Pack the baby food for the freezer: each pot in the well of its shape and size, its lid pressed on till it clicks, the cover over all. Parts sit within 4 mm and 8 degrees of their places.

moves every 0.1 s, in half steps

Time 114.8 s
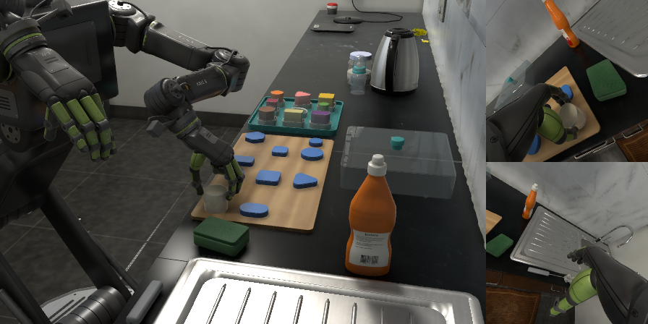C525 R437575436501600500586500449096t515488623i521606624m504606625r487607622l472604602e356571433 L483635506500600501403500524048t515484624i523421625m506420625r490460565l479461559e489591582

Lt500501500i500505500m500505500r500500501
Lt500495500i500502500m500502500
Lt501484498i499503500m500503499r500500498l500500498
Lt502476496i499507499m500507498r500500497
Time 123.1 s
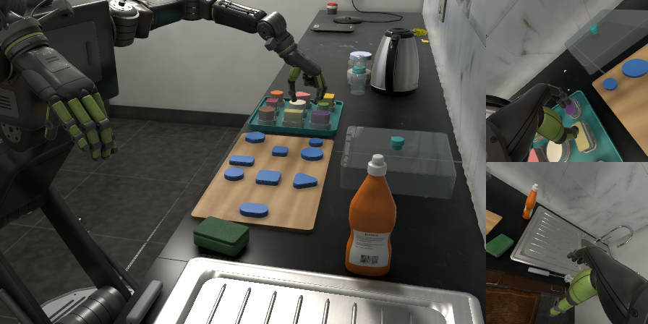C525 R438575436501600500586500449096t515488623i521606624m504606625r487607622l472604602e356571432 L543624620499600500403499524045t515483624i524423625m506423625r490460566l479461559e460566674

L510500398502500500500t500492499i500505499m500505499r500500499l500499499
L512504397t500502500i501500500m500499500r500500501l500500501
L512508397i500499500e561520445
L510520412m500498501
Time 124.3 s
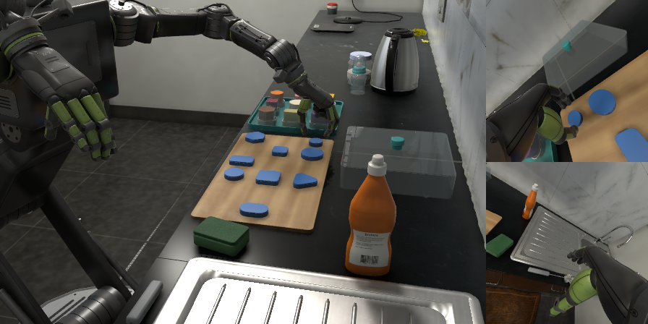C525 R438575436501600500586500449096t515488623i521606624m504606625r487607622l472604602e356571433 L547635589500600501403500524043t515482624i524424625m506424626r490460566l479461560e478576656

L496508501500498500500
L496520501
L496526501
L498526500
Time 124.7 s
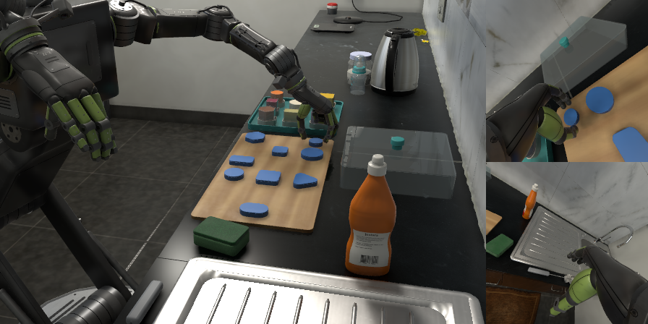C525 R438575436501600500586500449096t515488623i521606624m504606625r487607622l472604602e356571433 L546640589500600501403500524043t515482624i524424625m506424626r490460566l479461560e479577656

L498520500
L498514500
L498506502
L498502502
L498502502500500500500
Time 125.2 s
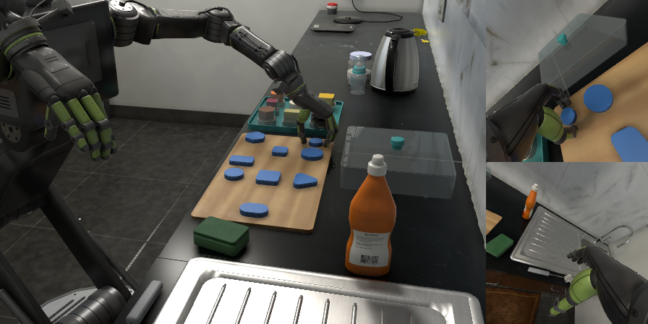C525 R437575436501600500586500449096t515488623i521606624m504606625r487607622l472604602e356571433 L546642589500600501403500524043t515482624i524424625m506424625r490460566l479461560e479578656

Lt500494500i500505500m500506500
Lt500488500i500511500m500511500
Li500511500m500511500
Lt501490498i499503499m500503498r500500498l500500499
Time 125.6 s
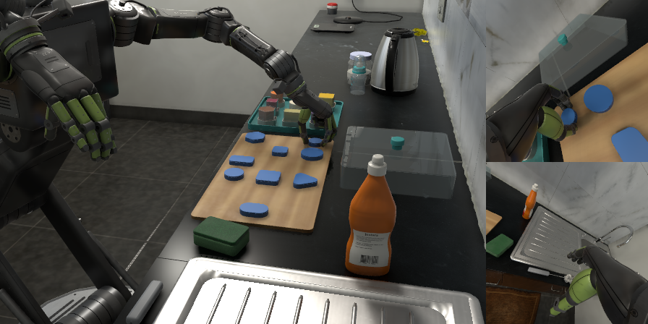C525 R438575436501600500586500449096t515488623i521606624m504606625r487607622l472604602e356571433 L546642589501600501403500524031t515477625i524433625m507430626r490460566l479461560e479578656

Lt502479494i499504498m499508496r500500497l501500497
Lt503469489i498509497m499513494r500500497
L498498500t502472490r500500497l501499497
L498474500t502472490i499513496m500517494r500500497l501500497
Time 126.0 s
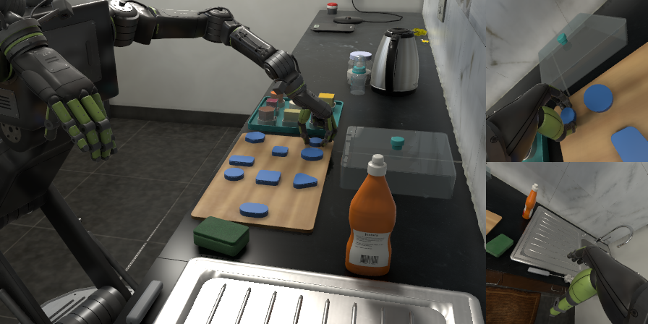C525 R438575436501600500586500449096t515488623i521606624m504606625r487607622l472604602e356571433 L546642589500600501403500524028t516473624i523432625m506429625r490460562l479460556e479578655

L498446502t501476492i499512497m500516495r500500497l500500498
L502424514t500482495i499509498m500514496r500500497l500500498
L504420530i499508498m500513496r500500497l500500498
L510440555t500480494l500499498
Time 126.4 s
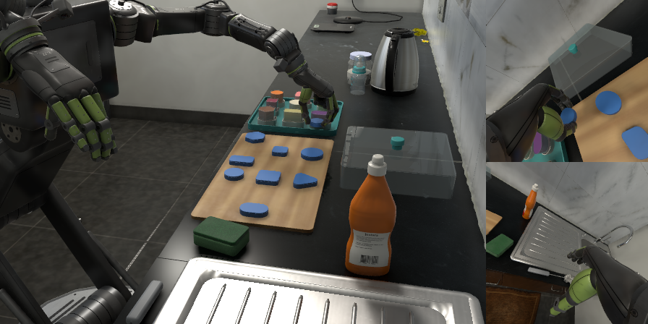C525 R438575436501600500586500449096t515488623i521606624m504606625r487607622l472604602e356571433 L547627593500600501403500524029t516475624i524433625m506429625r491460559l479460553e477574658

L517462578r500499498l500499498
L521478592
L521484592
L519492594r499499499l500499499
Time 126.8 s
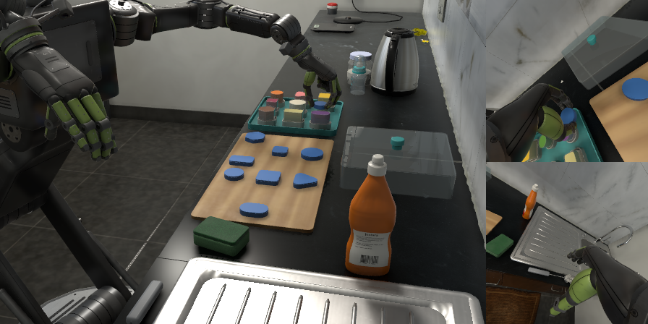C525 R438575436501600500586500449096t515488623i521606624m504606625r487607622l472604602e356571433 L552623612500600501403500524029t515474624i524433625m506429625r491459557l479459552e470571666

L519496594
L519496594r499499499l500499499
L519496590500502500500t501477493i498509498m499515495r500499499
L515498581t501474491i498510497m499516494
